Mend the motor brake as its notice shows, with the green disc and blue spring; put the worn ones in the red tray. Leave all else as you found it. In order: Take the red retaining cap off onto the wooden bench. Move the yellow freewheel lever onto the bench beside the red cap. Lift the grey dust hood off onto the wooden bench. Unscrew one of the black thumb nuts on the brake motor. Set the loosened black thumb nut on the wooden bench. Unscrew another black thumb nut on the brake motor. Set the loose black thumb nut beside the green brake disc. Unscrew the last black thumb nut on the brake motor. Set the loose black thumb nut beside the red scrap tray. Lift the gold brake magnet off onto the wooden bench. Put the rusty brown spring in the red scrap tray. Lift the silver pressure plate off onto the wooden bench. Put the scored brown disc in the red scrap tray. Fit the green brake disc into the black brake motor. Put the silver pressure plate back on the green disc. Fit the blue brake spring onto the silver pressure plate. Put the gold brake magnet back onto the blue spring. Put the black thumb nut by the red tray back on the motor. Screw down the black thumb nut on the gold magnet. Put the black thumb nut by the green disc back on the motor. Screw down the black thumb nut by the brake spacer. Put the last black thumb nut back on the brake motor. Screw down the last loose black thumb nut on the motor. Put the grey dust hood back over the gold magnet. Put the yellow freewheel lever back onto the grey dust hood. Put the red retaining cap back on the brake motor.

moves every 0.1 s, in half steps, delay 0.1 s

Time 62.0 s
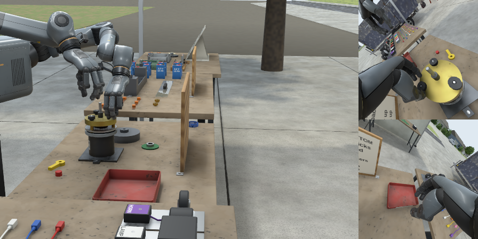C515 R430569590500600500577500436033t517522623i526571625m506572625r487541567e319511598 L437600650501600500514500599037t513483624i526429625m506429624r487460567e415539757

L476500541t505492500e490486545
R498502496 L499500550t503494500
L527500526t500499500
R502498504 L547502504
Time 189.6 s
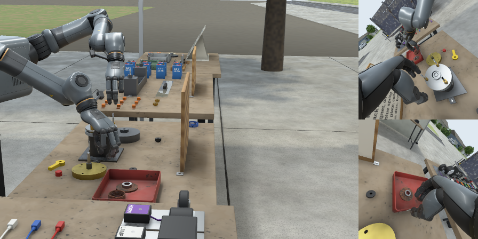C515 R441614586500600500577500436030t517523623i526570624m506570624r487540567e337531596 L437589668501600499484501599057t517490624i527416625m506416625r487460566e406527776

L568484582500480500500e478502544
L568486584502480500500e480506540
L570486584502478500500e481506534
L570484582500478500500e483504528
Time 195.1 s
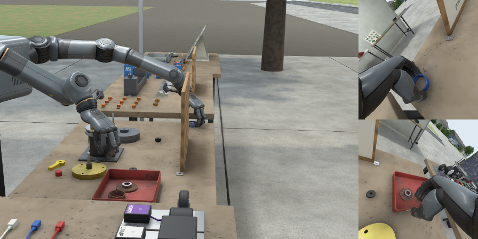C515 R441614586500600500577500436030t517523623i526570624m506570624r487540567e337531596 L513638753500600500420500560043t517485623i526424624m506426624r487460561e412560776

L500498500
L500494500
L500482500r500499498
L498466498
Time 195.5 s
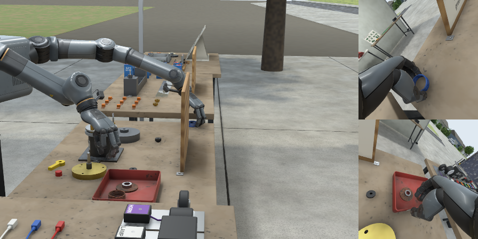C515 R442614586500600500577500436030t517523623i526570624m506570624r487540567e337531596 L513637753500600500420500561043t516485623i526424625m506426624r487459558e412559777

L489444489500502500500
L478426476500506500500
L468416463500510500500
L462414455500512500500e475438531
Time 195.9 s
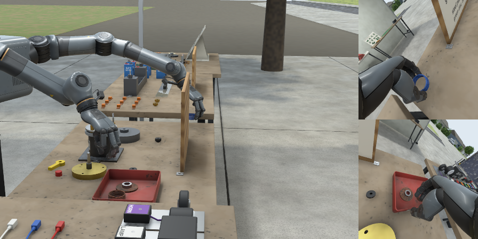C515 R442614586500600500577500436030t517523623i526570624m506570624r487540567e337531596 L511626751500600500422500562043t516485623i526424625m506426624r487458556e410551782

L457412450500512500500e474442527
L457412450500512500500e476452522
L457414452500512502500e478460518
L459412452500512502500e479466514
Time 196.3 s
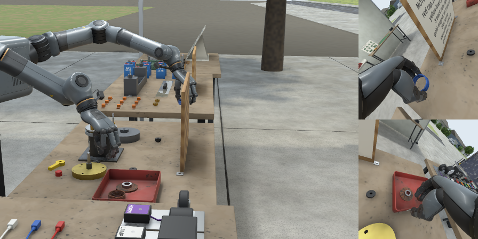C515 R441614586500600500577500436030t517523623i526570624m506570624r487540567e337531596 L502607740501600500428500569043t516485623i526424625m506426624r487458556e404539788

L459414450500512500500e481470512
L457414448498514500500e485472508
L455418448498514502500
L450430444500514502500
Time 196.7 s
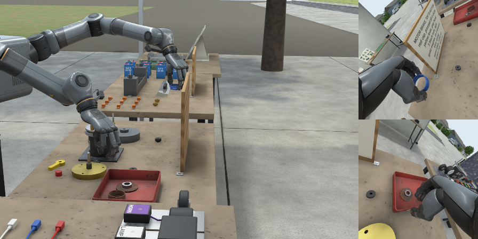C515 R442614586500600500577500436030t517523623i526570624m506570624r487540567e337531596 L493588729501600500435500576043t516485623i526424625m506426624r487458556e400531791

L443462433500516500500
L434496422500520500500
L432510418500520502500
L430512418500520502500e503490488
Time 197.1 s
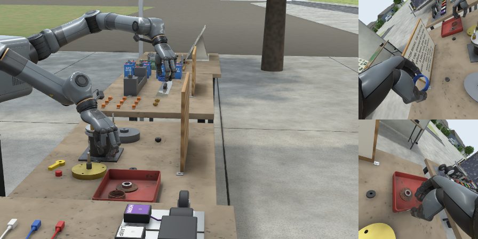C515 R441614586500600500577500436030t517523623i526570624m506570624r487540567e337531596 L480579715500600500445500583043t516485623i526424625m506426624r487458556e398529792

L430514418500520500500e505488485
L430512418498520500500e508492483
L430512418498522500500
L430512418500520500500
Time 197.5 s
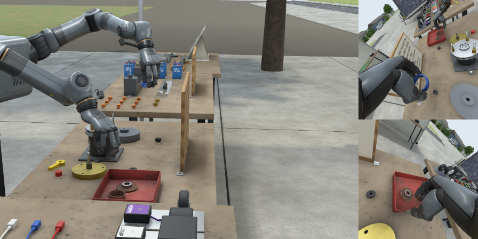C515 R441614586500600500577500436030t517523623i526570624m506570624r487540567e337531596 L464582697500600500458500591043t516485623i526424625m506426624r487458556e399527789

L430512418500520500500
L430512418500520500500e518492462
L430512418498520502500e518490456
L432512418498520500500e518492452
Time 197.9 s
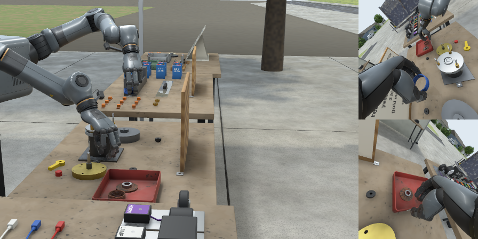C515 R442614586500600500577500436030t517523623i526570624m506570624r487540567e337531596 L449585679500600501473499596043t516485623i526424625m506426624r487458556e403526782

L430512418500520500500e519496448
L432512422500520500500e519496444
L441518431498518500500e515498448
L452524444498514500500
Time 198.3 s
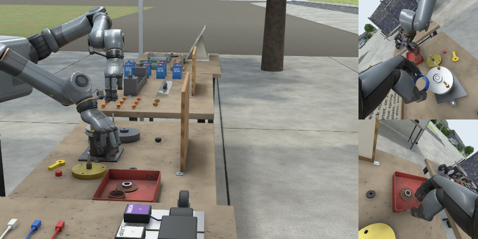C515 R442614586500600500577500436030t517523623i526570624m506570624r487540567e337531596 L433587661500600501488499599043t516485623i526424625m506426624r487458556e407524770

L473526468500508500500
L491524491
L498514500
L500504502498500500500
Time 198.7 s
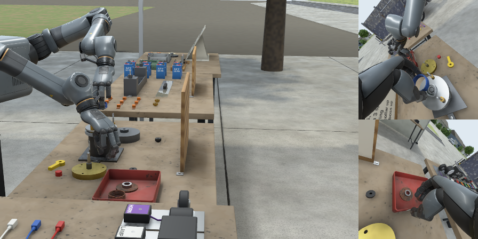C515 R441614586500600500577500436030t517523623i526570624m506570624r487540567e337531596 L426593653500600501495499600043t516485623i526424625m506426624r487458556e409525763

hold
hold
L500512502498500500500
L498526504
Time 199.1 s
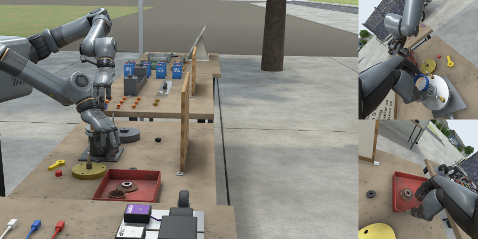C515 R441614586500600500577500436030t517523623i526570624m506570624r487540567e337531596 L426594653500600500495500600043t516485623i526424625m506426624r487458556e410526763

L498542504498500500500
L500550500
L500546500e505510491
L500536500
